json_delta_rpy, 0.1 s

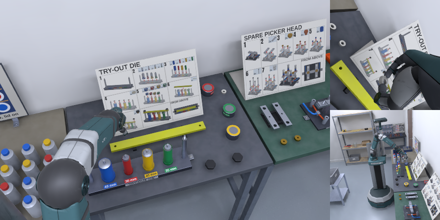R 281 515 173, 34 1 -94, -2 100 0, 8, tips 18 31 106, 18 64 108, 6 45 63. Base. Camera 226 -234 1166, 17 61 -77, 96 -29 -1

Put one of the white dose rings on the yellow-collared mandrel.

{"arm": {"position": {"x": 12.2, "y": -19.6, "z": 0.2}, "rotation": {"roll": -0.4, "pitch": -0.2, "yaw": -2.0}, "grip": 0.00}}
